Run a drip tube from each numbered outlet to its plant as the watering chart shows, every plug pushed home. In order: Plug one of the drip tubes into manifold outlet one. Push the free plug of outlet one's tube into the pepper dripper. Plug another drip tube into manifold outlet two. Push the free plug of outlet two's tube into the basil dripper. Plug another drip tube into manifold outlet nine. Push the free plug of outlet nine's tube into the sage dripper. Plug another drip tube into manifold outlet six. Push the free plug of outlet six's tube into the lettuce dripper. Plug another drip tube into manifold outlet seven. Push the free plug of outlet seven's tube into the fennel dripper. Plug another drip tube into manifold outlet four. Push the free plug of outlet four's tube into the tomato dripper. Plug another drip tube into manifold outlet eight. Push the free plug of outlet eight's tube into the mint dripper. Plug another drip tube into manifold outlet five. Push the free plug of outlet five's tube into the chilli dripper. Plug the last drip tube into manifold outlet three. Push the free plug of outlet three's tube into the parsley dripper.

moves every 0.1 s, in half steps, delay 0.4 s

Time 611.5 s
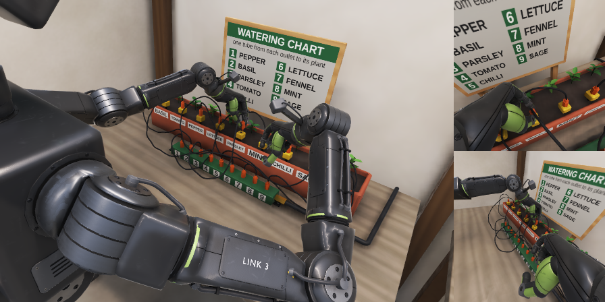C534 R532610409456590504500496600026t516519607i516575608m506543574r490540566l479539560e544605318 L523626483534591476442501418000t514464624i520442625m507455563r490457556l478458551e426598438

hold
hold
hold
hold
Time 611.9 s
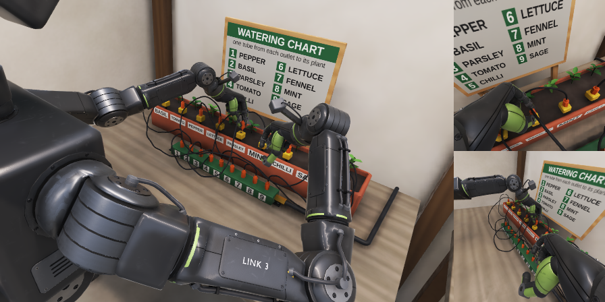C534 R532610409456590504500496600026t516519607i516575608m506543574r490540566l479539560e544605318 L523626483534591476442500418000t514464624i520442625m507455563r490457556l478458551e426598438

hold
hold
hold
hold
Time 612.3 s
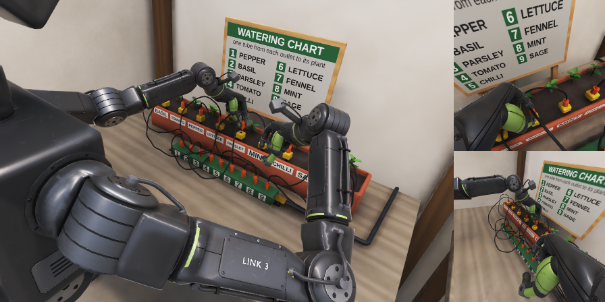C534 R532610409456590504500496600026t516519607i516575608m506543574r490540566l479539560e544605318 L523626483534591476442500418000t514464624i520442625m507455563r490457556l478458551e426598438

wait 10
L496498500495500504500
L496502500490500508500
L496504500488500509500
L496508500490500506500
L496508500495500504500e510478498
L496510500e503488501
L496508500
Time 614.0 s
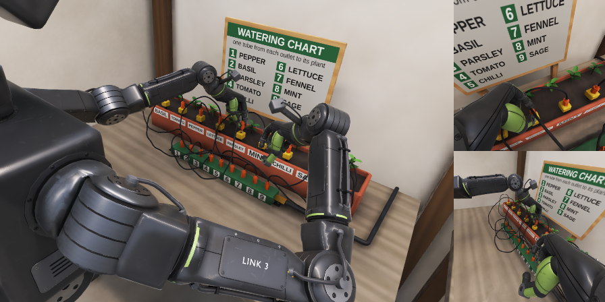C534 R532610409456590504500496600026t516519607i516575608m506543574r490540566l479539560e544605318 L523627483531591472442494419000t514464624i520442625m507455563r490457556l478458551e430594437

L495508498
hold
hold
hold
